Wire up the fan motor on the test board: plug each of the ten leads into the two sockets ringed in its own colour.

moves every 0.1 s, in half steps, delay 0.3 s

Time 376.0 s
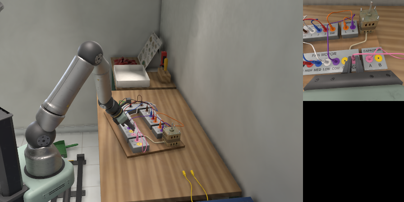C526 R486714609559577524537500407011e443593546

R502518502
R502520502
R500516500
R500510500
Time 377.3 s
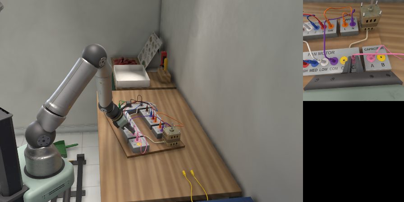C526 R486719609560577524536501407011e447597549

R500510500
R500498500
R500496500
hold
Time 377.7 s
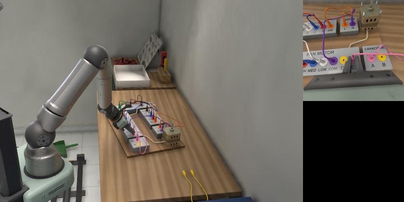C526 R486720609561575524536501407011e449598550

hold
R500498500500500500512
R500500500
hold
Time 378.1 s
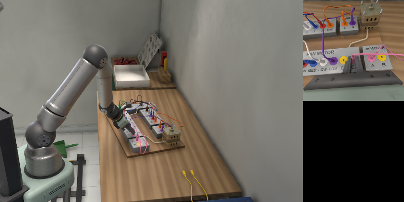C526 R486720609559577524536501407011e448597549

R498500500
R493490497
R485474495
R479454492e464466475
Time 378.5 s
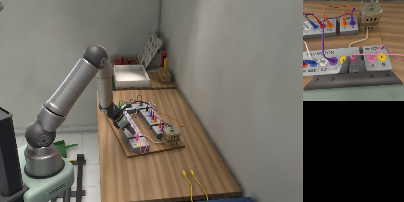C526 R486720609559577523536501407023e448597549

R478436490
R485422485504502503500
R494416480509506506500
R515430466516512511500
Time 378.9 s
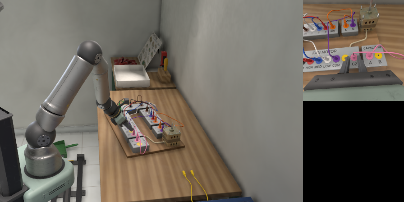C526 R483714608559577524537501407023e443592546

R537450456525516517500
R559474444536524527500
R574492433542530534500
R581502426544532539500
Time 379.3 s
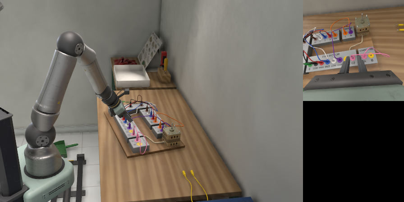C526 R483696602556578528530512405023e427581535

R582508422543534541500
R582510424540534544500
R581514426538534548500
R577524427533532549500
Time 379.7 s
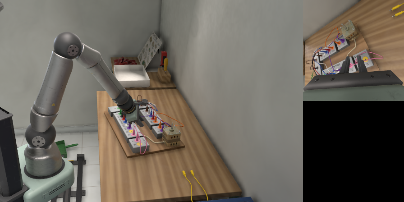C526 R500694587542581541501545411023e428580524

R577532425531532551503
R575540427531534553500
R572546430526534554500
R572550430524532555500
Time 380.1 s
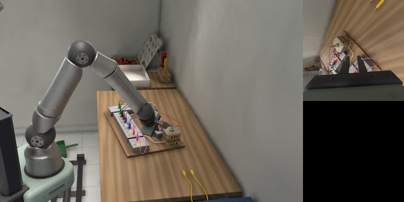C526 R518699570525580555460560431023e441585519

R572552430521530559500
R572552432519530559500
R570550434515528558500
R560544442511522551500
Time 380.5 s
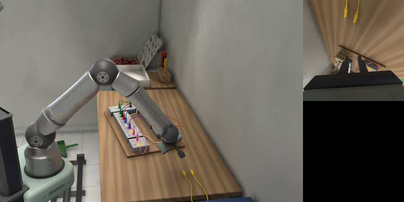C526 R534709554507574566422546457026e462600514

R550536452506518542500
R535524468505514529500
R522514480503508519500
R510504490502504509500
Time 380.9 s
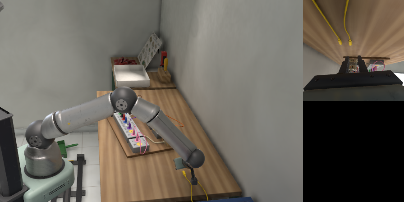C526 R548720540490567574403511477026e480624508

R502502498
hold
hold
hold
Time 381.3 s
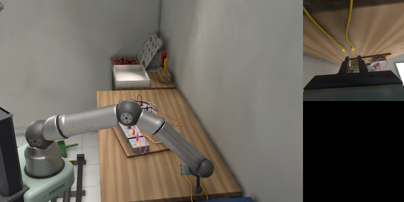C526 R552722536486564576402499482026e485636505

hold
hold
R502498502
hold
R500500500
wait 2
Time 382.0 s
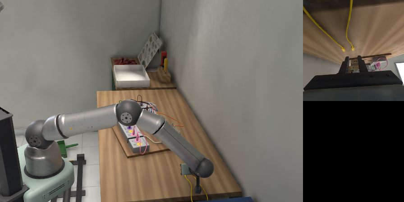C526 R552722536486564576402500483026e485636505

R499508506
R497520514
R495534526
R494544531
R494548529
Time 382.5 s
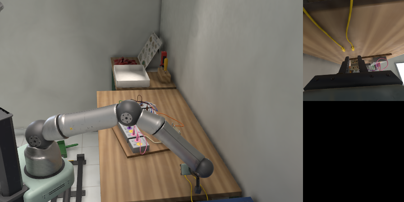C526 R552723537486564576402500483026e485636505

R496544524
R497530516
R500516508
R499514506
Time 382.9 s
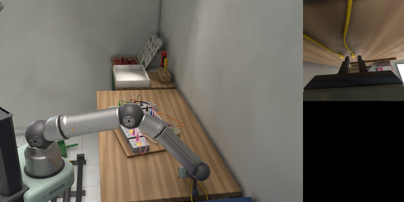C526 R551733543486564576402500482026e487640507

hold
hold
R499514506498500502475
hold
hold
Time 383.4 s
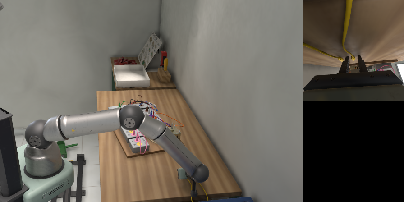C526 R551735544487563576402500483025e488642508

hold
hold
hold
R497500506
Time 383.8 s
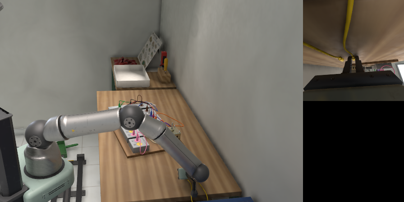C526 R551735544487564576401500483011e488642508

R497482506
R501448506498498498500
R506416503499498494500
R509392506499494485500
R511378508497488473500
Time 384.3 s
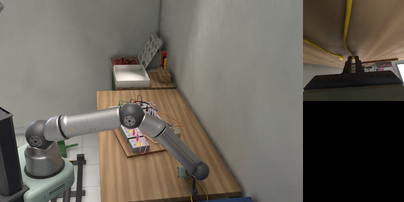C526 R551732545486564575402499482010e487641509

R515368509492482456500
R518368512488476445500
R518368512483470438500
R520368510480466435500
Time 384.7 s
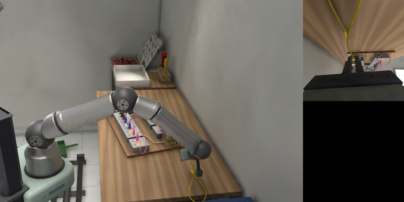C526 R552711546491567574403511478010e481625510

R521368508476464434500
R524370511473464436500
R530372512469462439500
R535382511464462440500
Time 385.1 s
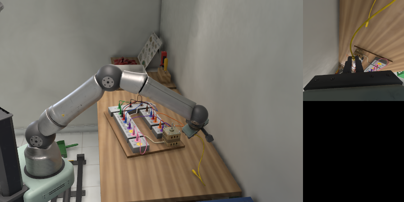C526 R557678549511576564430551451010e467605514

R539408509460462444500
R539438509457460445500
R533486508455460449500
R521532506452462452500
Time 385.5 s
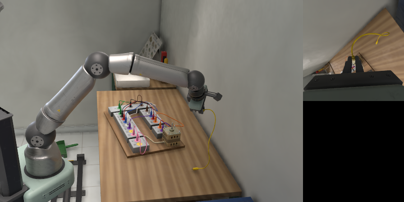C526 R564651551532581550476558422010e456595518

R500574508454466461500
R482602511457470467500
R458606518466478475500
R440598525479486484500
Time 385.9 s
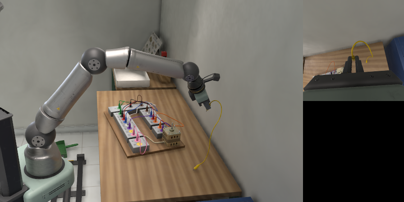C526 R570649553548580535515532407010e452592522

R420586534489494494500
R409578540494498499500
R398570544
R396562545
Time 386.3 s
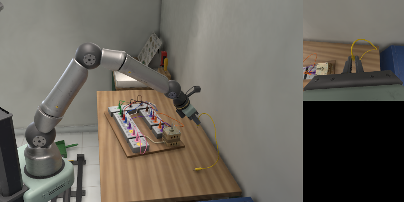C526 R561671557558577525536503407010e446589525

R393554549
R389548550
R387542550
R387542550
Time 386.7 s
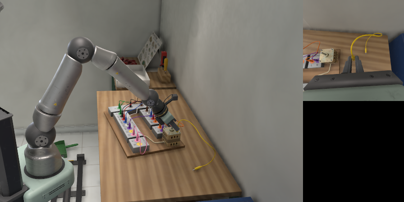C526 R537688568559577523537500407010e438585530

R393550547
R404556543500500500500e480506539
R424558534
R442554526
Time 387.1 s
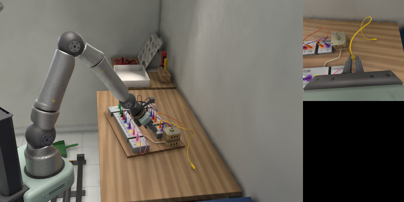C526 R511698579559578523537500407010e427582539

R464544518
R480530510
R491514504
hold
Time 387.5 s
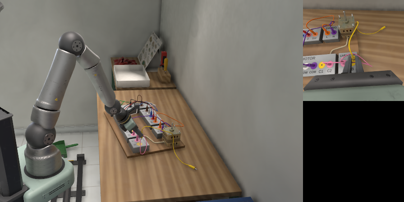C526 R496710585559577523537500407010e425585548

hold
hold
hold
R502512500
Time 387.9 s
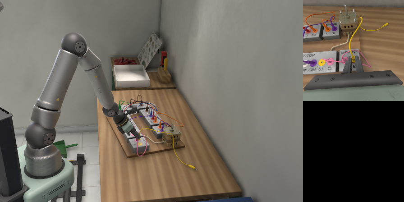C526 R494713586559578523537500407010e427586550

R504522503
R504524503
R502518500
R500510500
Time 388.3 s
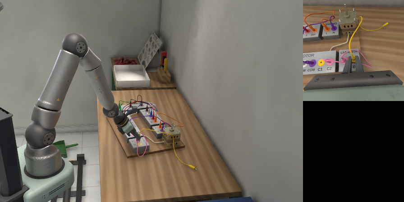C526 R495715586559578523536500407010e428587551

R500504500
hold
hold
R500512500
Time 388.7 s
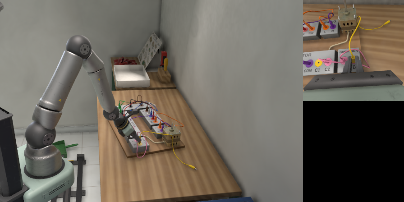C526 R495718587559577523536500407011e431589553

R500522500
R500526500
R498530500
R498528500
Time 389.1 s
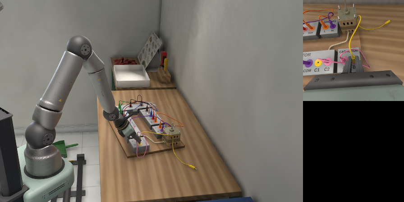C526 R495719587559577524537500407011e431590553

R498518500
R498508500
R498496500
R498494500
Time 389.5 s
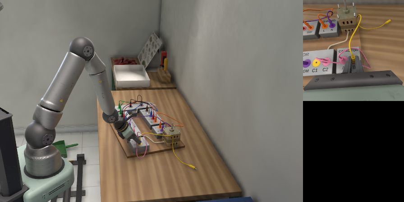C526 R495720587561576524536501407011e434591555

hold
hold
R500498500500500500513
R498500500
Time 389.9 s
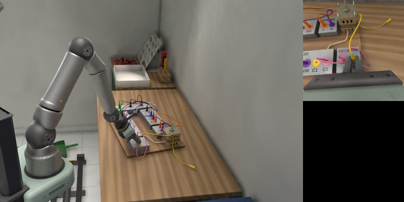C526 R495720587559578523537500407010e433591554

hold
R498500498
R494488497
R487474495
R481456492
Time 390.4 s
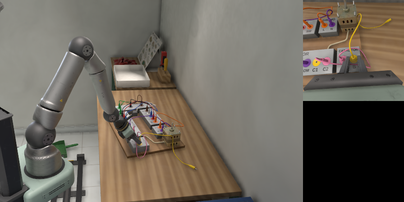C526 R495720587559578523537500407023e433591554

R480440490
R482424488496498499500
R490416488493494497500
R510426490485488491500
